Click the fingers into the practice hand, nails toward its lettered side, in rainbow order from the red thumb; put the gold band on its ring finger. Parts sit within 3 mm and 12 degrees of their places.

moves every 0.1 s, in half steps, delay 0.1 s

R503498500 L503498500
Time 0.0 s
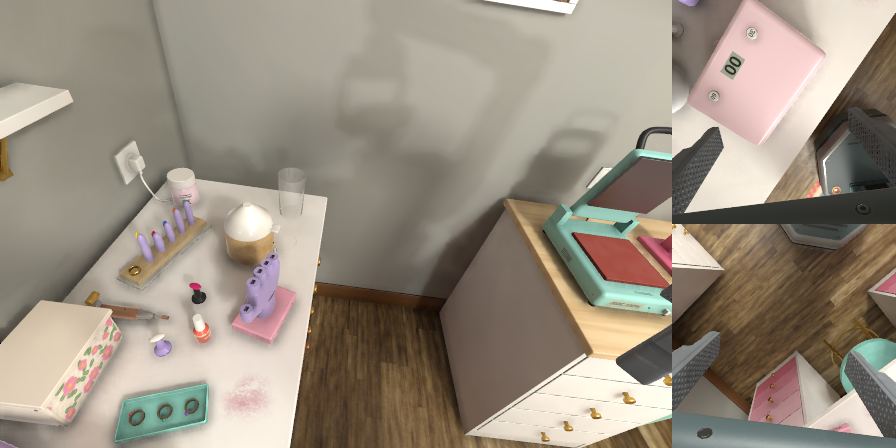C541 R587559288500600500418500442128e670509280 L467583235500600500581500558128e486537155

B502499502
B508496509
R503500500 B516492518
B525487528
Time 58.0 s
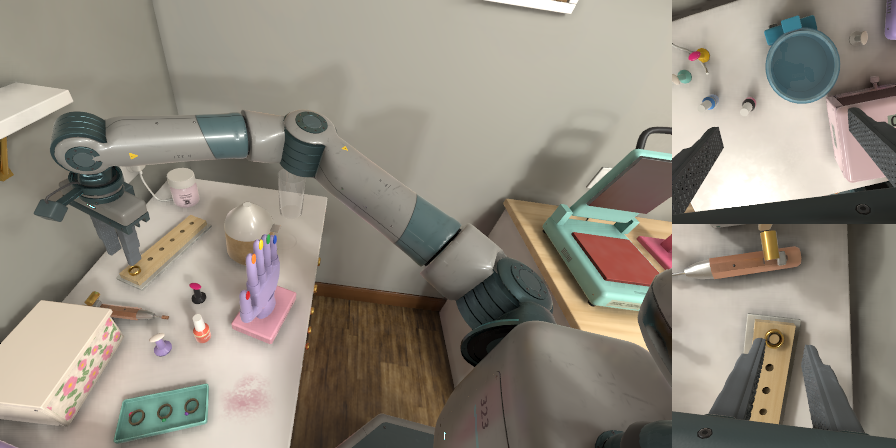C541 R406629355486599505407485535038e495569382 L415583193500600500520500598128e484537147

hold
R504522500498500492500
R506542500494500484500
R508556500492500478500
R508556500492502480500
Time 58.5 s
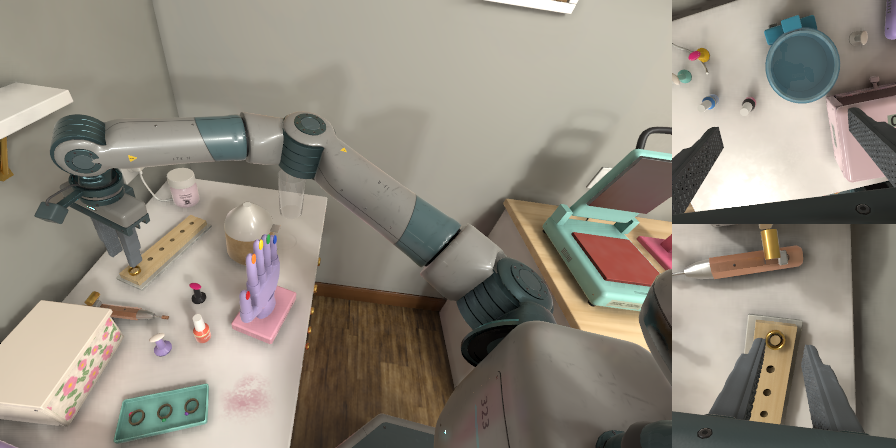C541 R406632355488599504407488535038e494570381 L415583193500600500520500598128e484537147

R508546498494502484500
R506536500496500488500
R506522500
hold
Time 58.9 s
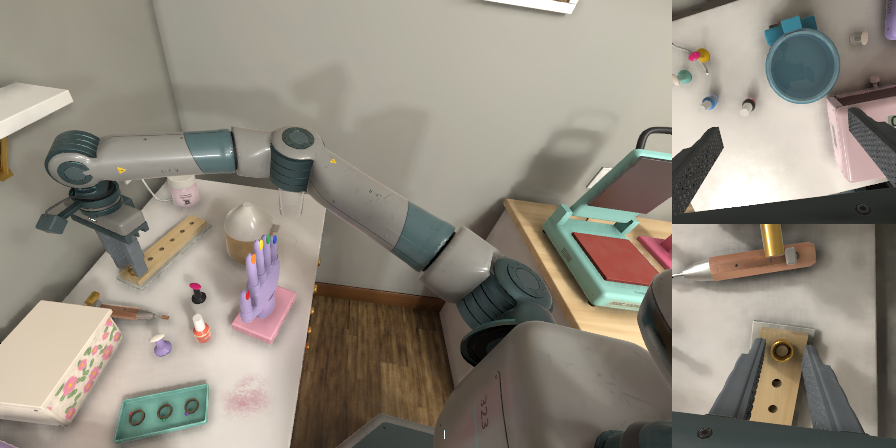C541 R407640355498600501407498536038e491575377 L415583193500600500520500598128e484537147

hold
hold
hold
R502500500500500500462
hold
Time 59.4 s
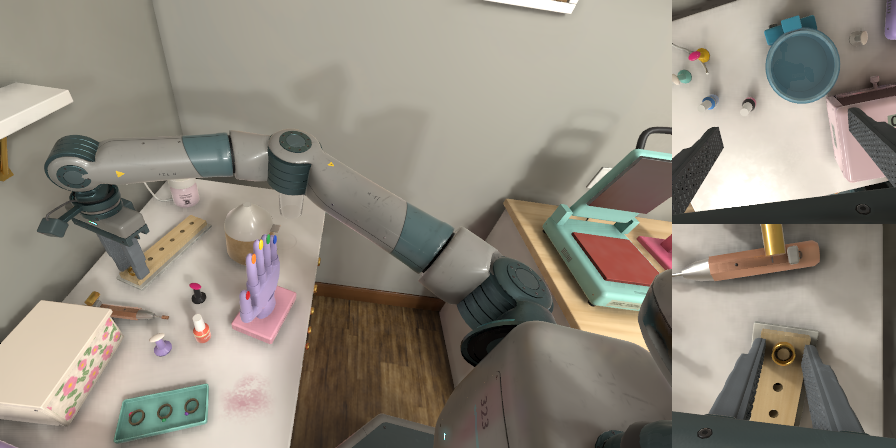C541 R407641355500600500406500535038e490576377 L415583193500600500520500598128e484537147

hold
hold
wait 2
R502484500
R504470500500500502500
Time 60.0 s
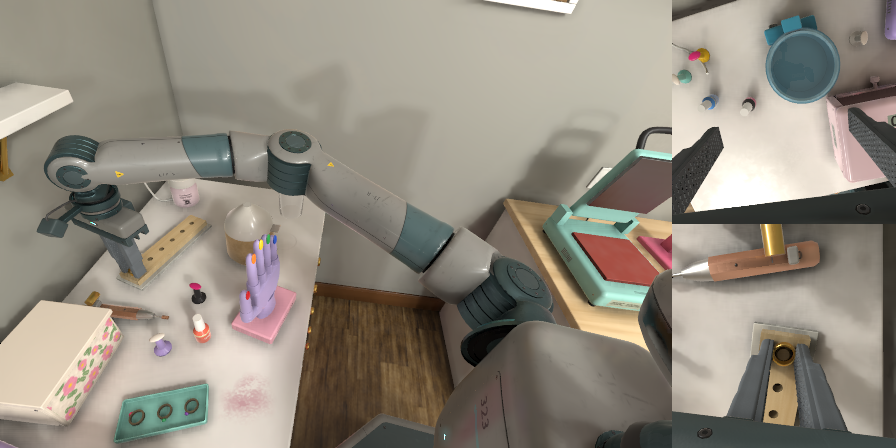C541 R407641354500600500406500535022e490576376 L415583193500600500520500598128e484537147

R518446496502500510500e520464520
R536426488506500516500
R564402478
R590388468502506508500
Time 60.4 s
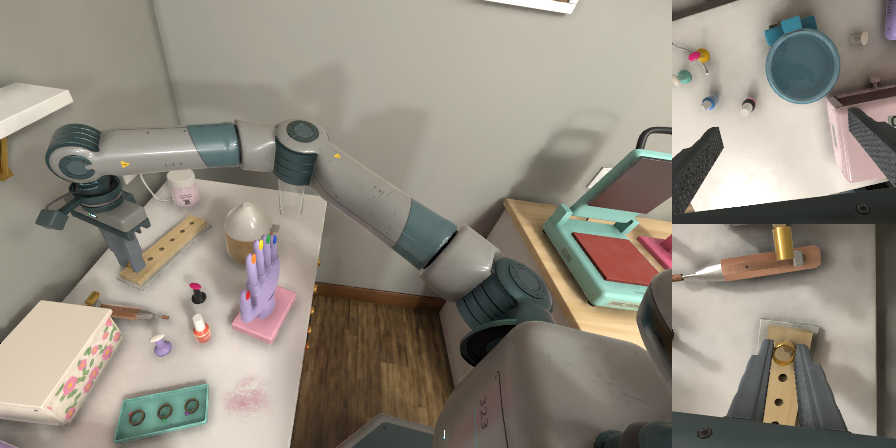C541 R410634354495600502407494535022e493572379 L415583193500600500520500598128e484537147

R602384466496532498500
R604388468492564492500
R598398474490600488500
R590408482490626488500e540436508
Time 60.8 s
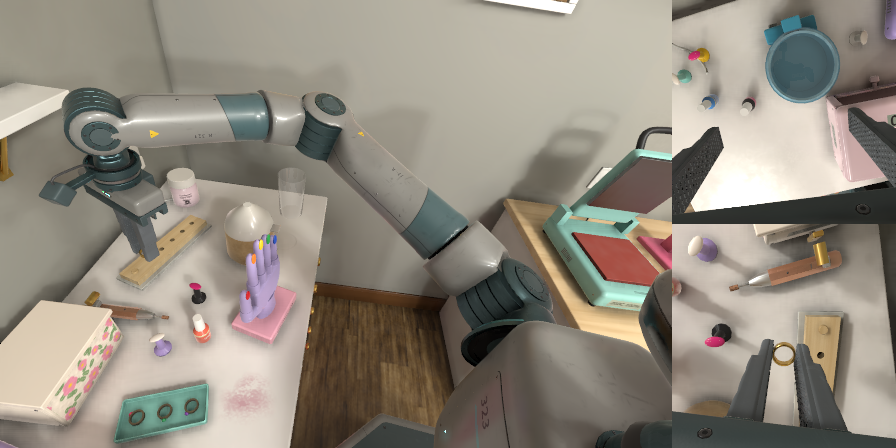C541 R424617349494600502415494552022e502561387 L415583193500600500520500598128e484537147

R586416486492640492500
R582420492494648494500
R582420494496650496500
R580422496498650498500
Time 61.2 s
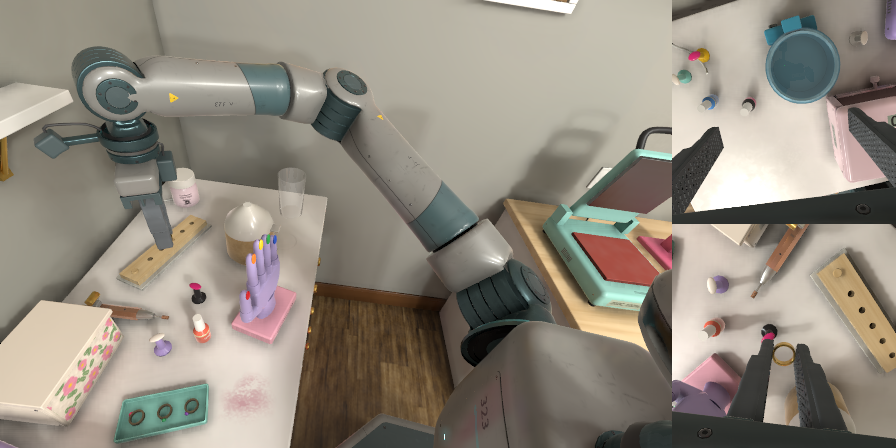C541 R437604346499600500470500595022e509551389 L415583193500600500520500598128e484537147

R580424496500650498500e558432506
R582426494500650498500e562430504
R586432492500650498500e568432504
R592440490498650498500e572436506
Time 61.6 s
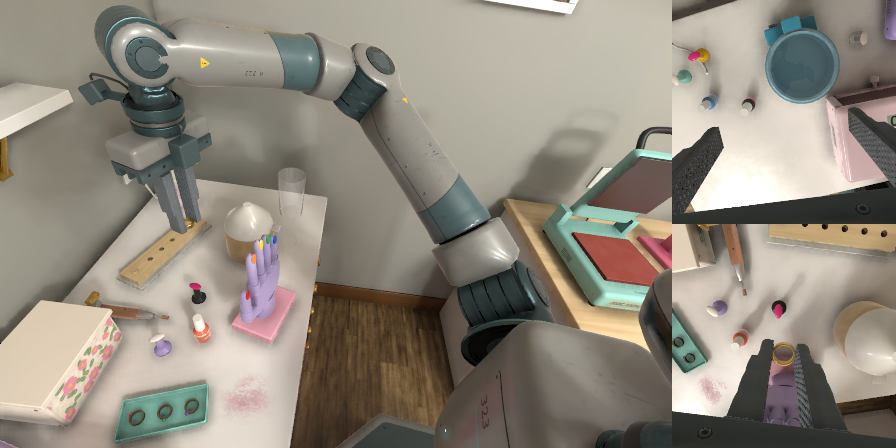C541 R449592346499600500547500588022e519541391 L415583193500600500520500598128e484537147

R598454488498650500500e578442508
R604464486498650498500e582444508
R608478485500648498500e586448508
R610486483500640498500e586452506
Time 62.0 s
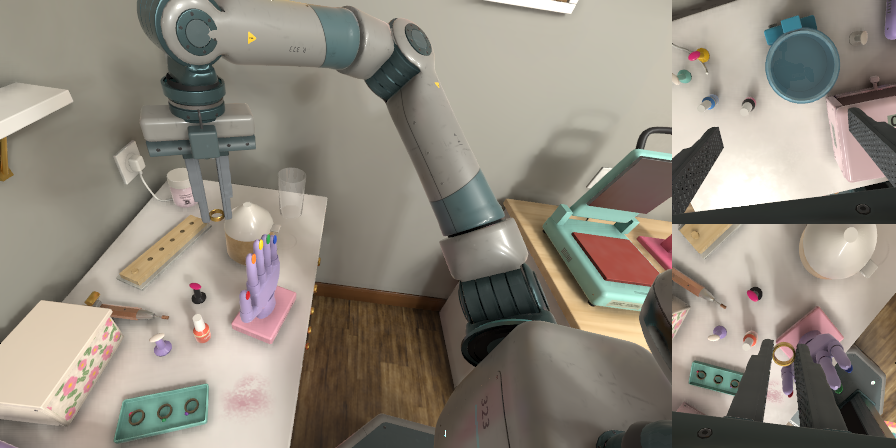C541 R463586344499600500596501528022e531532393 L415583193500600500520500598128e484537147

R604494482500610498500e576464508
R590498484500572498500e562476510
R562500488498538498500
hold
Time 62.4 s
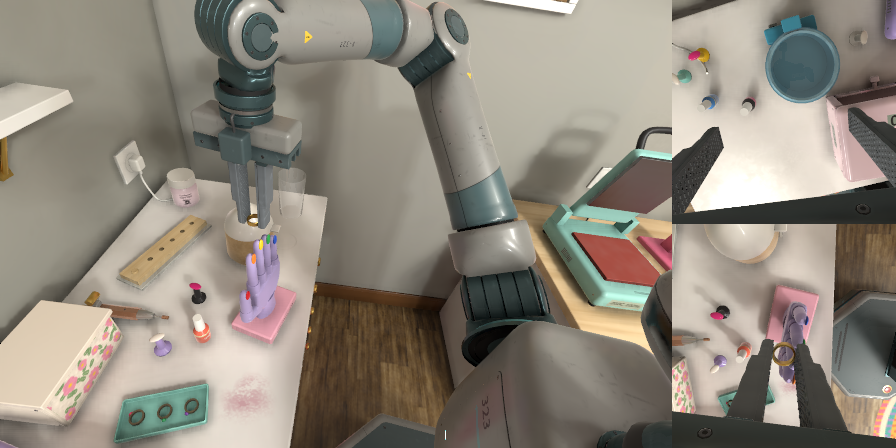C541 R478585341499600500596501472022e544525394 L415583193500600500520500598128e484537147

hold
R506498500500502500500
hold
hold
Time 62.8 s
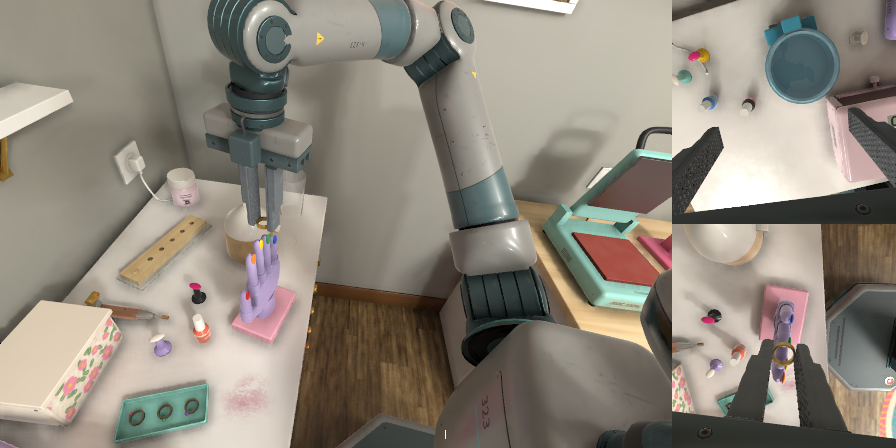C541 R481585341500600500595500468022e547524395 L415583193500600500520500598128e484537147

R502514502
R502530502
R502542502
R502544502
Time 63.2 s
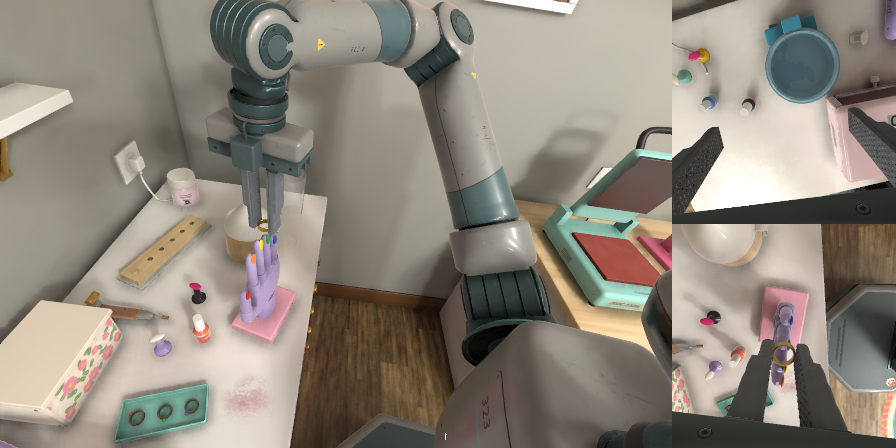C541 R481587341500600500595500468022e547525395 L415583193500600500520500598128e484537147

R502546500
R502548500
R502556500
R502560500
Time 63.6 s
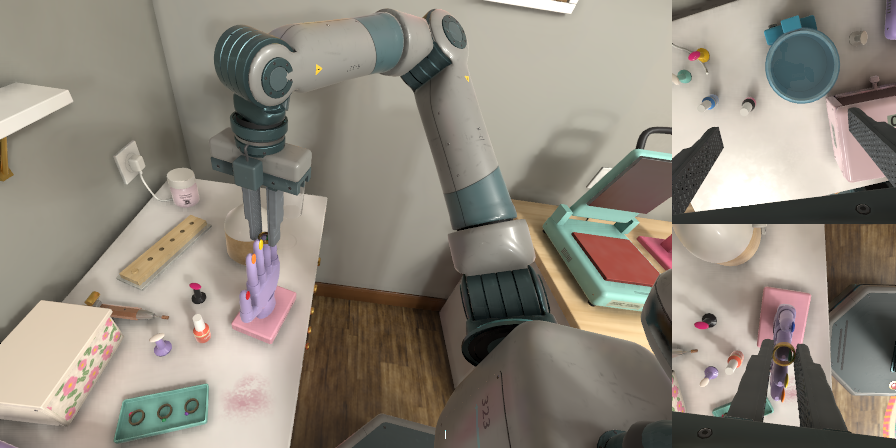C541 R481595341500600500595500468022e546528397 L415583193500600500520500598128e484537147

R502562500
R502558500
R502548500
R502538500
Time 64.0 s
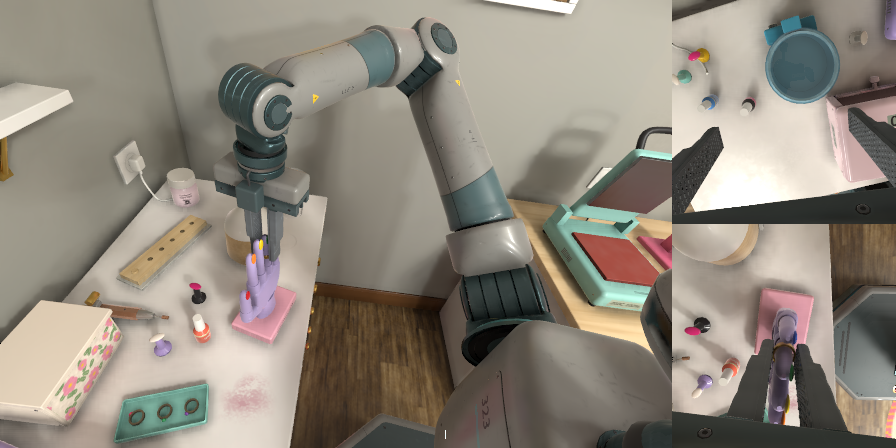C541 R481604341500600500595500468022e544531399 L415583193500600500520500598128e484537147

R502526500
R502516500e496502498
R502508500
hold
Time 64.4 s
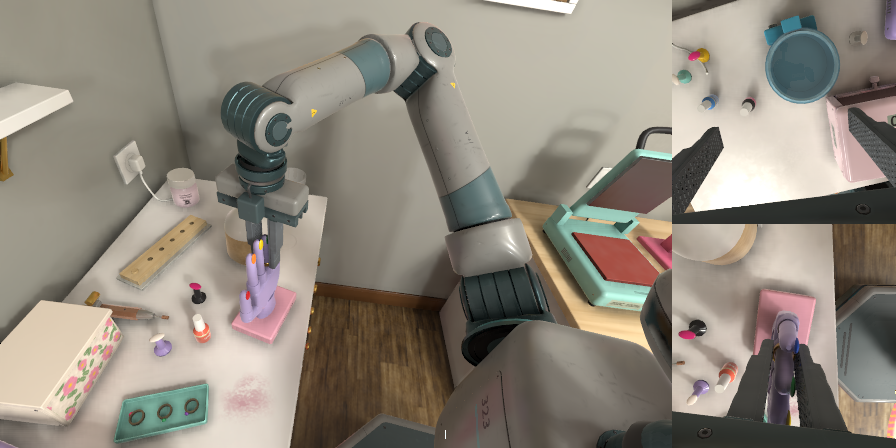C541 R481608341500600500595500468022e542533400 L415583193500600500520500598128e484537147

L502498500
hold
hold
R502498500500500500516
hold
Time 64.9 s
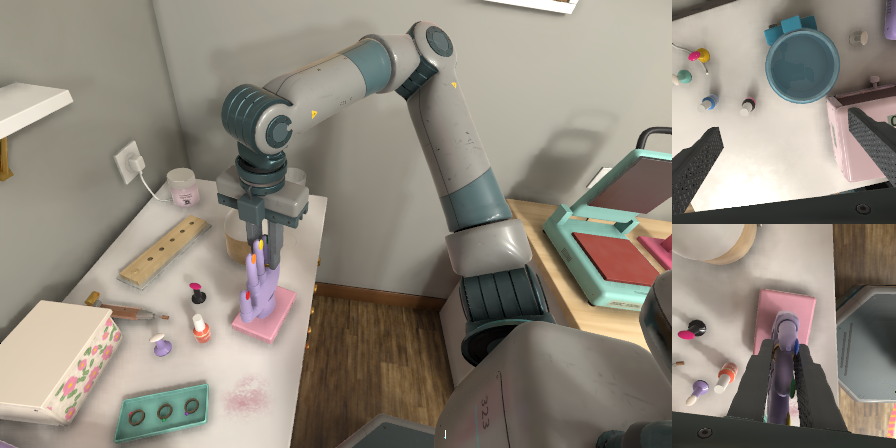C541 R481609341500600500595500468022e543532400 L415583193500600500520500598128e484538147

hold
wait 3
R502490500
R502476500
R502448500
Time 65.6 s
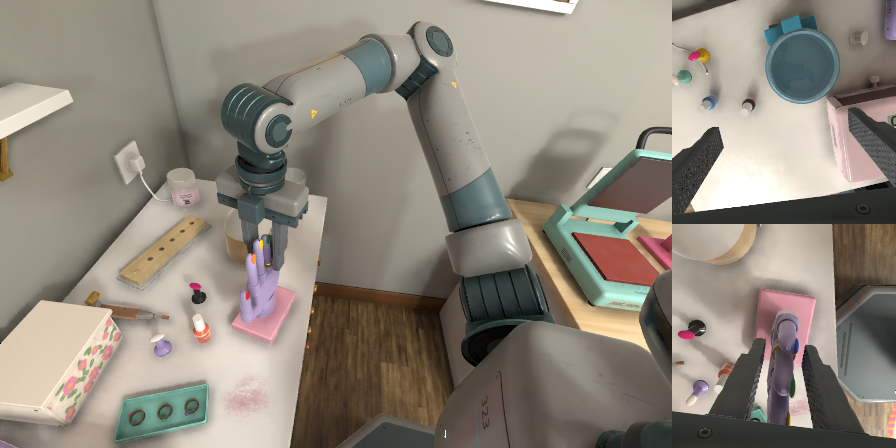C541 R481608341500600500595500468038e543532399 L415583193500600500520500598128e484538147

R502418500
R502388500
R504366498
R518366488
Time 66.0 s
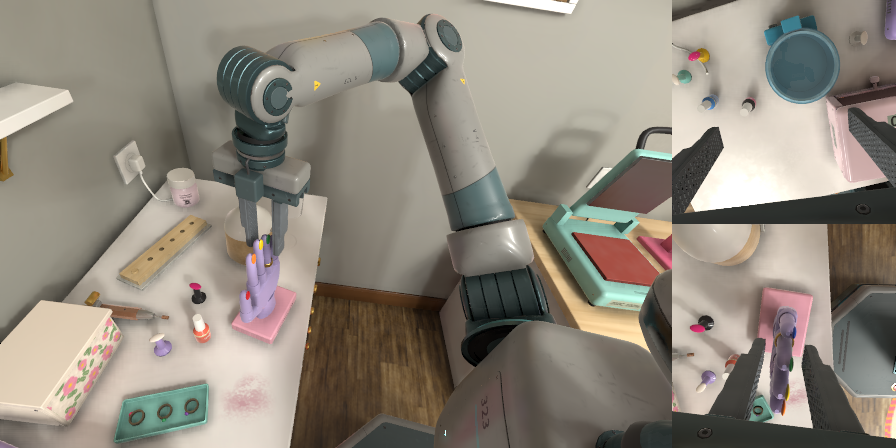C541 R481596341500600500595500468038e545529398 L415583193500600500520500598128e484538147

R540382470e528450466
R556414458
R560448454
R548476464
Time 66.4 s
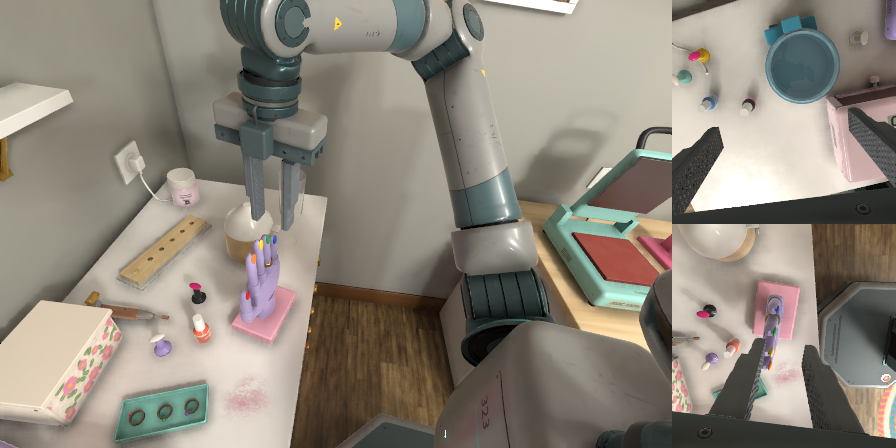C541 R486579337500600500595500468038e549522394 L415583193500600500520500598128e484537147

R530492478
hold
hold
hold
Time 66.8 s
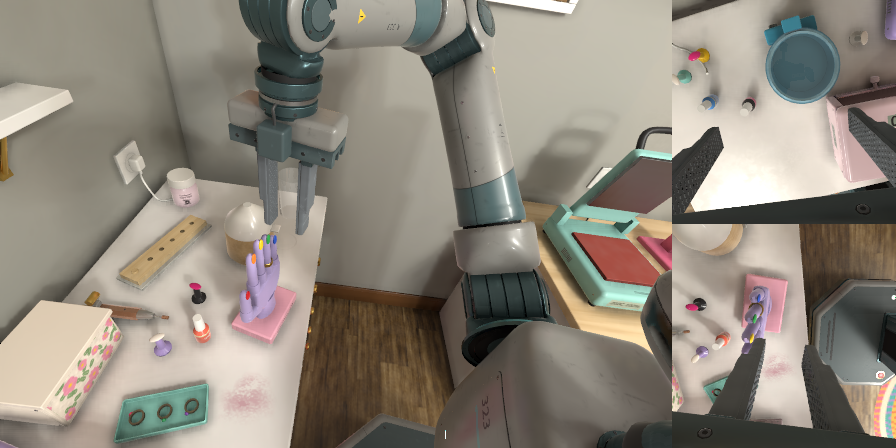C541 R491577333500600500595500468038e552520392 L415583193500600500520500598128e484537147

hold
hold
hold
hold
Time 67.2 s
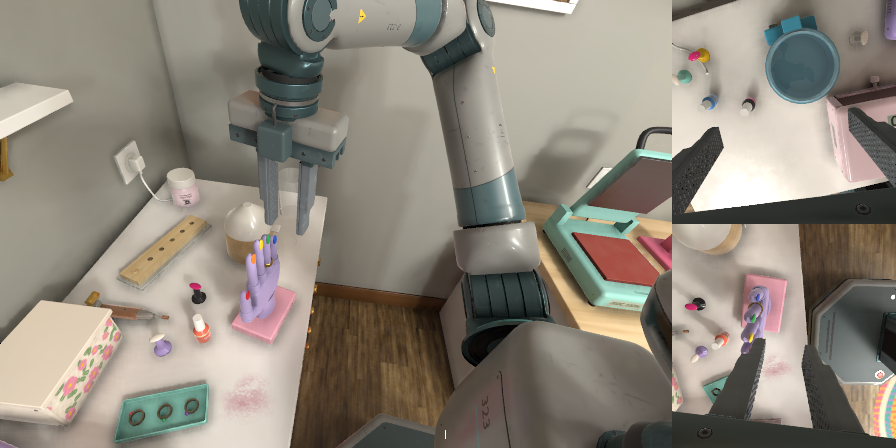C541 R491577333500600500595500468038e552520392 L415583193500600500520500598128e484537147

hold
hold
hold
hold
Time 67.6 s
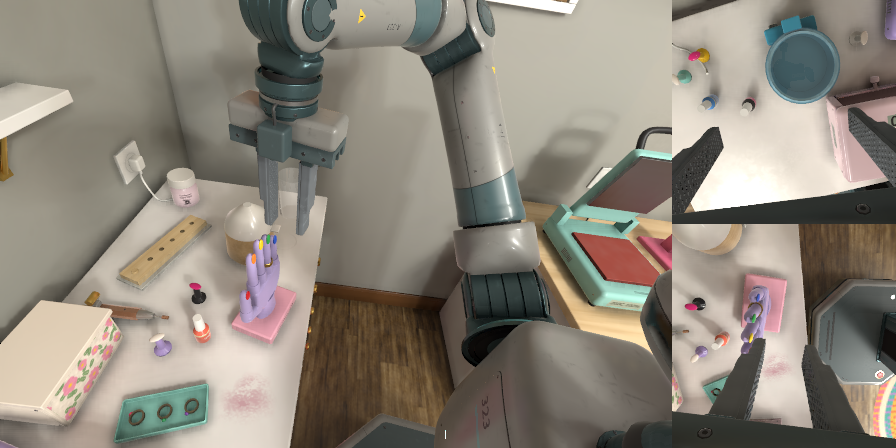C541 R491577333500600500595500468038e552520392 L415583193500600500520500598128e484537147

done
